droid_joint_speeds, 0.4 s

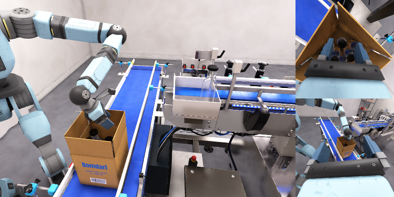R joints 46 15 -23 103 -69 78 -62, 541 -49 1233, -27 96 -7, 89 28 36, 94. L joints 72 61 -98 113 -130 92 133, 512 427 886, 13 48 -87, 97 -26 0, 58. Torso joints 323. Camera 1116 199 1397, -68 50 -54, 60 80 -1

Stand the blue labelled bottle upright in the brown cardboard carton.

[0.00, 0.00, 0.00, 0.00, 0.00, 0.00, 0.00, 0.00, 0.29, 0.14, 0.06, 0.36, 0.01, 0.33, -0.22, 0.38, 0.001]
